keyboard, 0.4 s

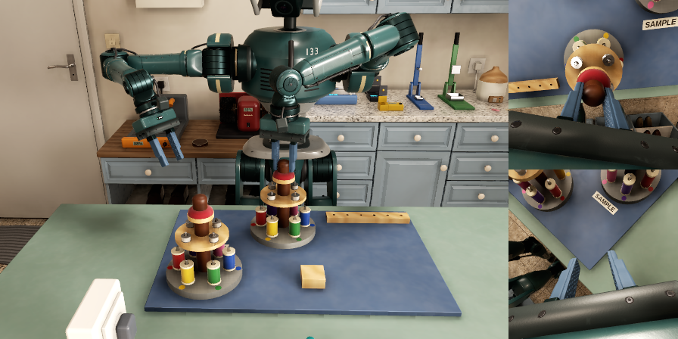R -219 454 1058, 38 88 -28, -60 0 -80, 43. L 69 445 989, 1 100 0, -93 1 36, 29. Base. Camera 643, 0 42 91, 100 1 0

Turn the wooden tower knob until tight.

L> d1 e48 x29
